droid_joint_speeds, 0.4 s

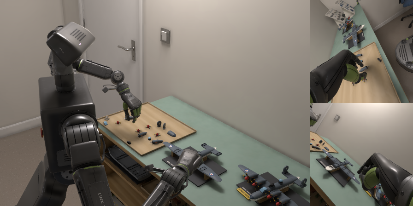R joints 3 51 -19 125 65 -24 -14, 440 -134 159, 45 47 -76, 55 53 65, 0, tips 21 44 80, 18 47 124, 6 44 74, -10 40 66, -22 38 59. L joints 79 96 -100 113 116 -46 -59, 338 373 102, 0 -1 -100, -53 85 -1, 9, tips 15 -29 124, 15 -64 125, 6 -43 74, -10 -40 66, -21 -39 59. Torso joints 460. Base. Camera -28 -1123 969, 28 85 -45, 95 -31 1

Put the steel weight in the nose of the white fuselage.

[0.00, 0.00, 0.00, 0.00, 0.00, 0.00, 0.01, 1.00, 0.000, 0.000, 0.000, 0.000, 0.000, 0.000, 0.000, 0.000, 0.000, 0.000, 0.000, 0.000, 0.000, 0.000, 0.000, 0.26, 0.39, -0.26, -0.53, 0.43, -0.44, -0.81, 0.90, 0.000, 0.000, 0.000, 0.000, 0.000, 0.000, 0.000, 0.000, 0.000, 0.000, 0.000, 0.000, 0.000, 0.000, 0.000, -0.001, 0.000, 0.000, 0.000]
